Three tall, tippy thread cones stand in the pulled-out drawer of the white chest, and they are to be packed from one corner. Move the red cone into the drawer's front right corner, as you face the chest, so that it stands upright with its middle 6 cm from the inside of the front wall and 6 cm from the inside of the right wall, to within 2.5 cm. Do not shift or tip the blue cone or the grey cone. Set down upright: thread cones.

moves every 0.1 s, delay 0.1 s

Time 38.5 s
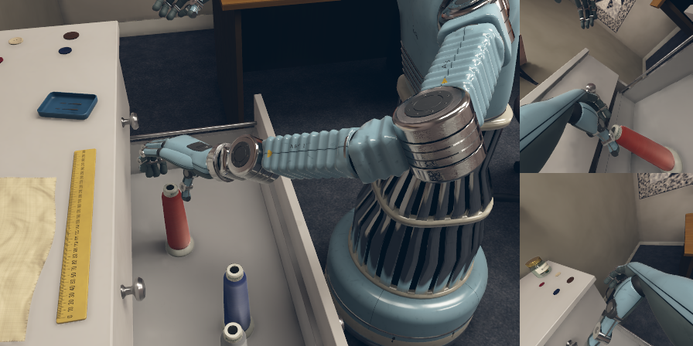C544 R462617486448556436440530574108t516523626i525655627m507655627r489656622l472656603e512575558 L461677424468595492569517430062t516450628i525372627m506372627r489371622l473368606e557603369

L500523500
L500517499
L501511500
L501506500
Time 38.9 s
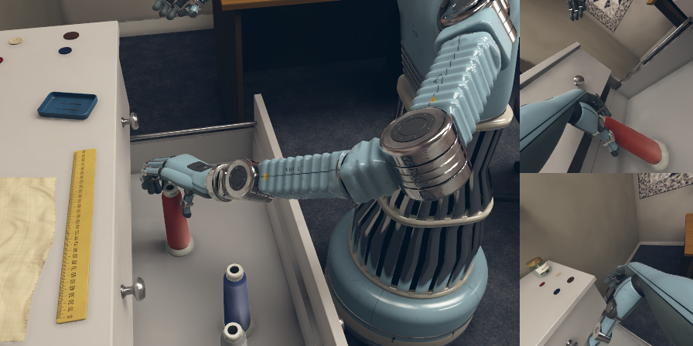C544 R462617486448556436440530574108t516523626i525655627m507655627r489656622l472656603e512575558 L460688424469595492569517430062t516450628i525372627m506372627r489371622l473368606e556612370

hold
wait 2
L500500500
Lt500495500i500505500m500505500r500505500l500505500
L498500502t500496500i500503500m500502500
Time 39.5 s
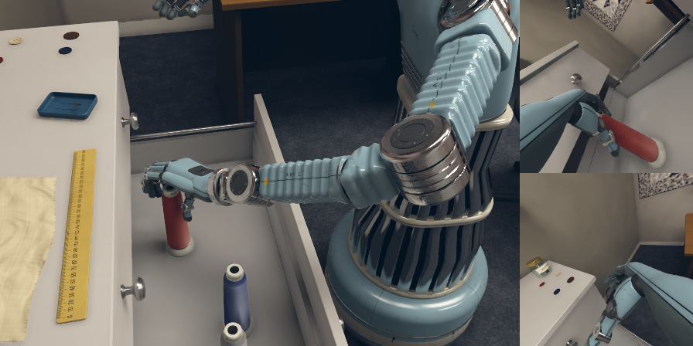C544 R462617486448556436440530574108t516523626i525655627m507655627r489656622l472656603e512575558 L460690424469595492569517430062t516450628i525372627m506372627r489371622l473368606e556614370

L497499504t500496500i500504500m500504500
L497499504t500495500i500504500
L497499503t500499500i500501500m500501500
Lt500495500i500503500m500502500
